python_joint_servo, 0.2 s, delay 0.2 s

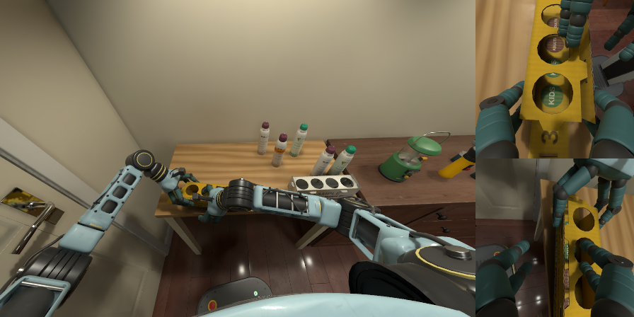R joints 34 29 -67 120 29 -70 85, 405 37 78, 38 45 -81, 92 -25 29, 72, tips 19 -44 131, 19 44 131, -19 46 131, -19 -44 131. L joints 37 26 -37 78 75 -90 14, 484 102 50, -18 -54 -82, -97 26 4, 78, tips 19 48 131, 19 -46 133, -19 -48 132, -19 43 133. Torso joints 720. Base. Head -12 48. Camera 130 -16 618, 65 -14 -74, -21 -98 0
right.servo_j([0.597, 0.512, -1.161, 2.091, 0.511, -1.225, 1.488])
right.gripper.move(0.072)
right.move_thumb(0.019, -0.044, 0.131)
right.move_index(0.019, 0.044, 0.131)
right.move_middle(-0.019, 0.046, 0.131)
right.move_ring(-0.019, -0.044, 0.131)
left.servo_j([0.643, 0.456, -0.651, 1.369, 1.305, -1.577, 0.251])
left.gripper.move(0.078)
left.move_thumb(0.019, 0.048, 0.131)
left.move_index(0.019, -0.046, 0.133)
left.move_middle(-0.019, -0.048, 0.132)
left.move_ring(-0.019, 0.043, 0.133)
torso.move(0.720)
base.move(0.000, 0.000, 0.000)
head.move(-0.209, 0.838)

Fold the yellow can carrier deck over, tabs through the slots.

right.servo_j([0.588, 0.513, -1.162, 2.074, 0.515, -1.209, 1.484])
right.gripper.move(0.071)
right.move_middle(-0.019, 0.037, 0.132)
left.servo_j([0.648, 0.453, -0.652, 1.360, 1.306, -1.581, 0.249])
left.gripper.move(0.056)
left.move_thumb(0.019, 0.038, 0.132)
left.move_index(0.019, -0.034, 0.132)
left.move_middle(-0.019, -0.034, 0.132)
left.move_ring(-0.019, 0.033, 0.132)
